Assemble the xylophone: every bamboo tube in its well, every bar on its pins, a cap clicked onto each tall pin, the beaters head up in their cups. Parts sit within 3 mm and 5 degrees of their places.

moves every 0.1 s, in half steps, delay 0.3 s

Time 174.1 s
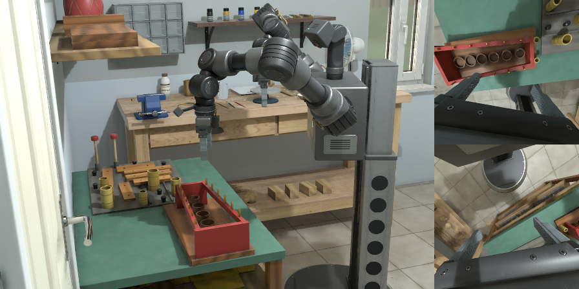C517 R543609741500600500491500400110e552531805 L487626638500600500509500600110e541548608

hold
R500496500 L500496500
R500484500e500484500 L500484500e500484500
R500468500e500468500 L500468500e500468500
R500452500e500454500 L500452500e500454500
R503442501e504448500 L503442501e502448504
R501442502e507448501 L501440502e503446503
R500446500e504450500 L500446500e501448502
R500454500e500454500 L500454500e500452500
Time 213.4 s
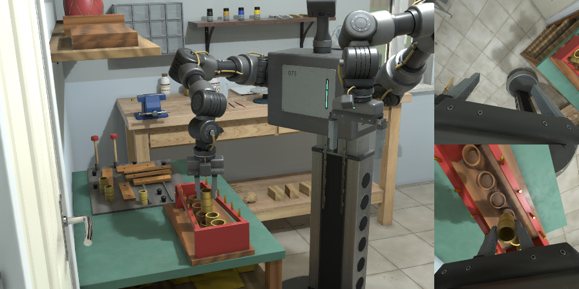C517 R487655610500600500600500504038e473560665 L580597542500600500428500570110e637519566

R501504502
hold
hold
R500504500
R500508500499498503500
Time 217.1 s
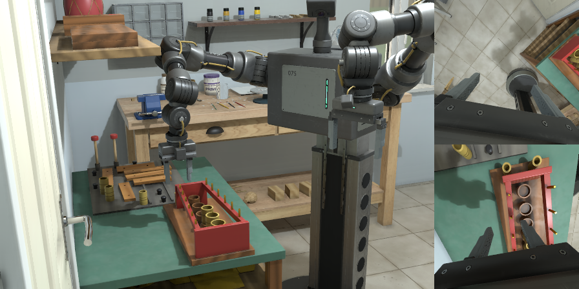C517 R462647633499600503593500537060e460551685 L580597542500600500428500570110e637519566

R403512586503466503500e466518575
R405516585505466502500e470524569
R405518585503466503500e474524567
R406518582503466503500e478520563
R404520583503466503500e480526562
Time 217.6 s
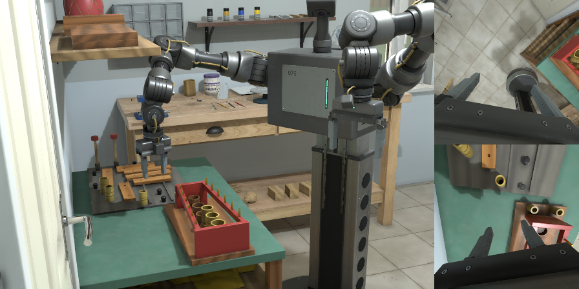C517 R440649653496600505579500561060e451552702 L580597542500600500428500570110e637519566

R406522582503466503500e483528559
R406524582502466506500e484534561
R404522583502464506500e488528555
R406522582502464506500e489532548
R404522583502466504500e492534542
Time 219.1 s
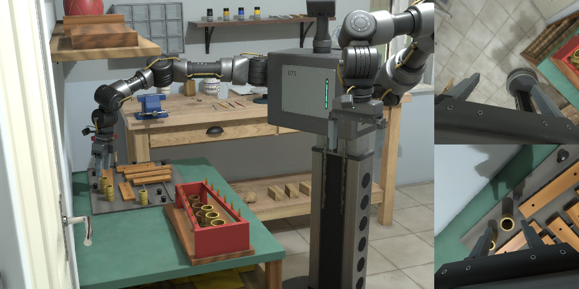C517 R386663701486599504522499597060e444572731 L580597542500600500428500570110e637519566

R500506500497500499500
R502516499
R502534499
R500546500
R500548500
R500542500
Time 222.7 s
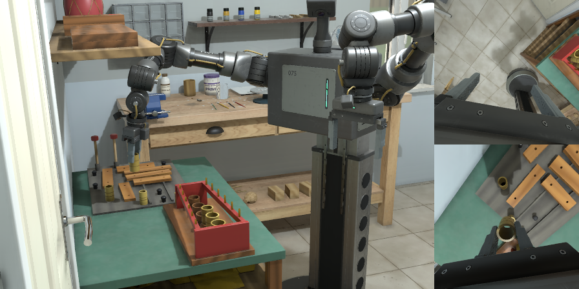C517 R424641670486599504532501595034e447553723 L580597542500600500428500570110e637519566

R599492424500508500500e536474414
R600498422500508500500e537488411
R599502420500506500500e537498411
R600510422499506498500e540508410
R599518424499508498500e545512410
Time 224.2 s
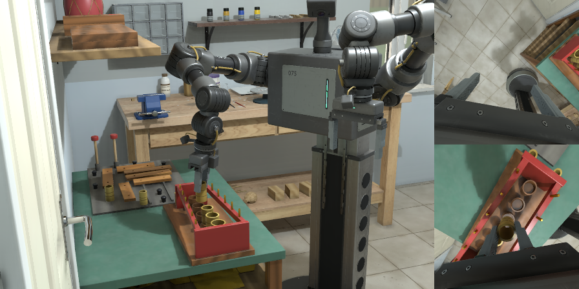C517 R482651624487599506546500589034e470556669 L580597542500600500428500570110e637519566

hold
hold
hold
R498502501
R498508501501498497500
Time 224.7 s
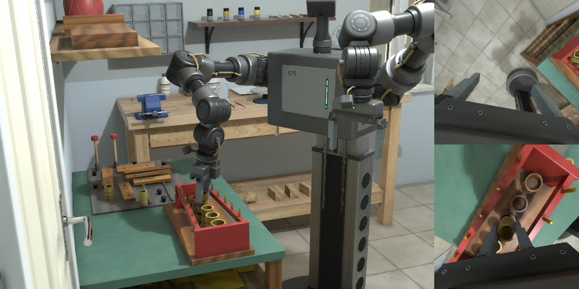C517 R483660623487599506546501589034e470562668 L580597542500600500428500570110e637519566

R500514500
R500520500
R500522500
R501524502
R501522502
R500520500
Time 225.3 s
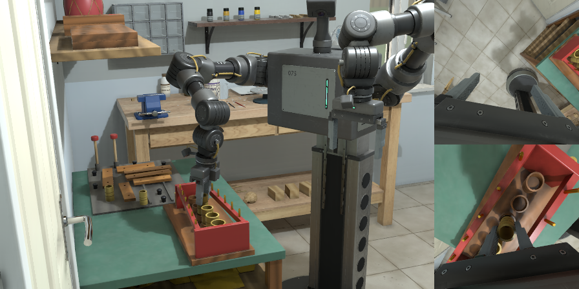C517 R483662623488599506546500589034e470563667 L580597542500600500428500570110e637519566

R500512500
hold
hold
hold
R500504500500500500511
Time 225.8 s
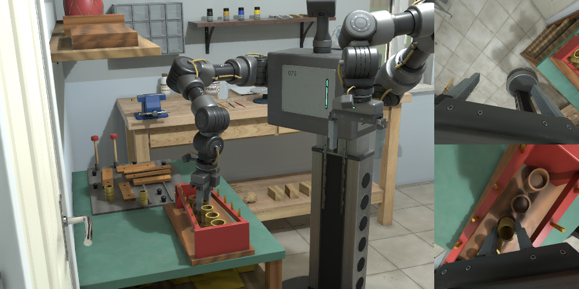C517 R483667623488599506546500589034e470567667 L580597542500600500428500570110e637519566

hold
hold
hold
hold
hold
R500480500e501480502
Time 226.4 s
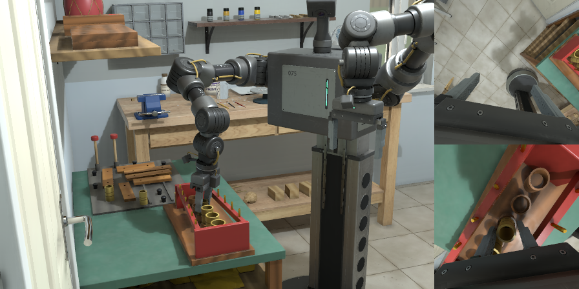C517 R483667623488599506546500589045e470567667 L580597542500600500428500570110e637519566

R498458501e499464507
R490430506e492446518
R478418515499500498511e483440533
R457418531
R436430544498502496500
R413448558
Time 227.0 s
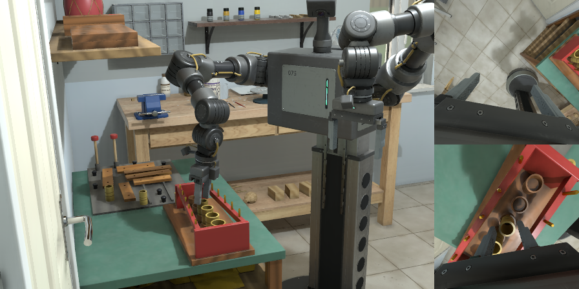C517 R482659624488599506546500589045e470562668 L580597542500600500428500570110e637519566

R401464565498500496500
R397482571498500496500
R395492570498500496500e453492591
R394504572498500496500e460498586
R395510570498500496500
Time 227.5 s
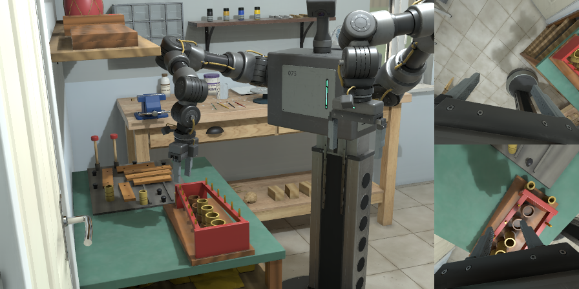C517 R465645636490599505546500589056e460551684 L580597542500600500428500570110e637519566

R395518570498500496500
R396522569498502496500
R395528570497502497500
R395530570497500497500
R393534570497500497500e481540547
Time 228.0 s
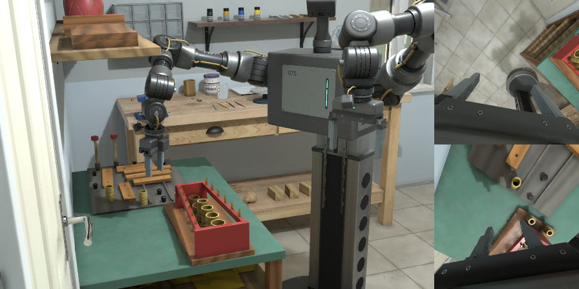C517 R440647652494600503546500589056e451552704 L580597542500600500428500570110e637519566

R396534569498500496500e484548539
R395536570e486552530
R398536568498500496500
R405534563e494550500
R417534556497500499500
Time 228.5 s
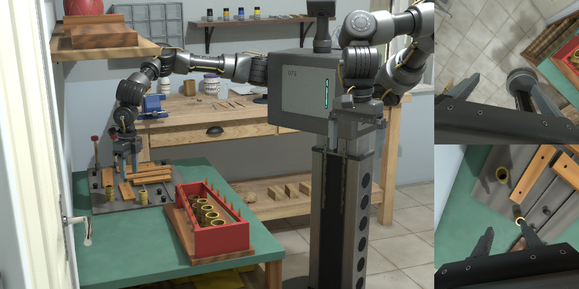C517 R416654669497600501547500588056e446560717 L580597542500600500428500570110e637519566

R439530540
R461528525
R480522510500500500500
R493518503
hold
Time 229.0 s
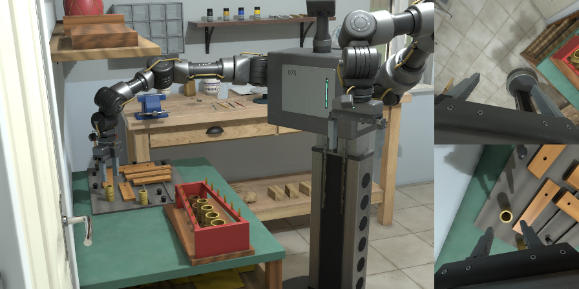C517 R397662682500600500547501589056e445571717 L580597542500600500428500570110e637519565

hold
R500500500
hold
hold
R501508502
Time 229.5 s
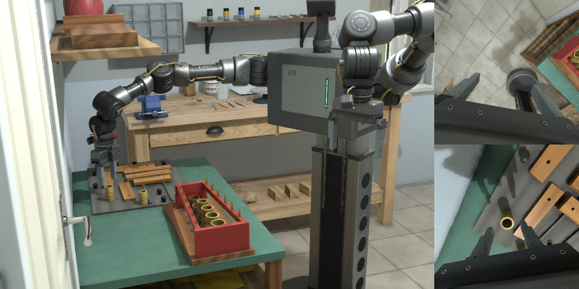C517 R395665683500600500547500589056e445574714 L580597542500600500428500570110e637519565

R501516502
R501532502
R500542500
R500546500
R502540499
R500524500
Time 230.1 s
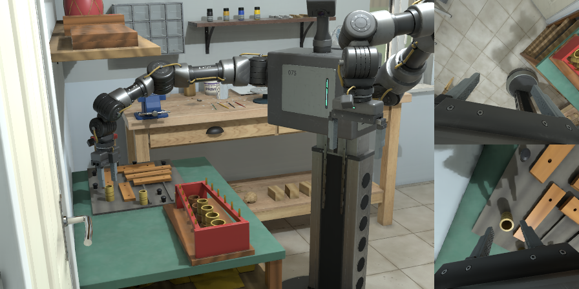C517 R395668683500600500547501588056e445576714 L580597542500600500428500570110e637519565

hold
hold
R500500500500500500468
hold
hold
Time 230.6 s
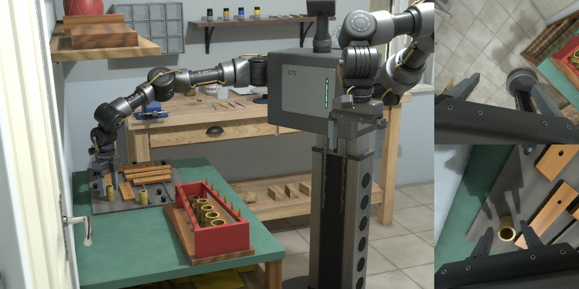C517 R395676683500600500547500588056e446582712 L580597542500600500428500570110e637519565

hold
hold
hold
hold
hold
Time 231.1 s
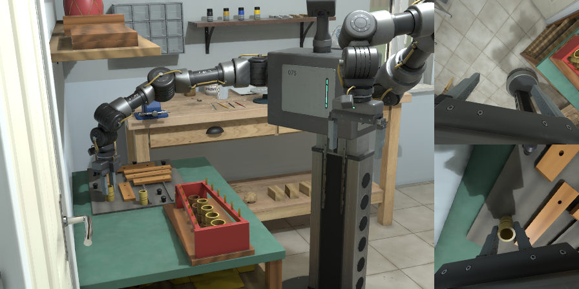C517 R395676683500600500547500589032e446582712 L580597542500600500428500570110e637519565

R504484498
R509470496
R522452486
R543444478
R567436464
R589436454
R603438446
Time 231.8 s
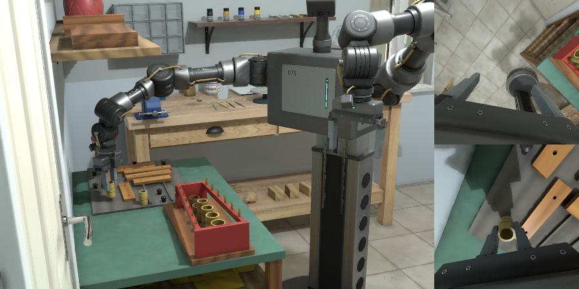C517 R397670682499600500547501588031e445578715 L580597542500600500428500570110e637519565

R607442445
R608446442e506454489
R608448442501500497500e510450476
R608450442e513446469
R608452442e515452459
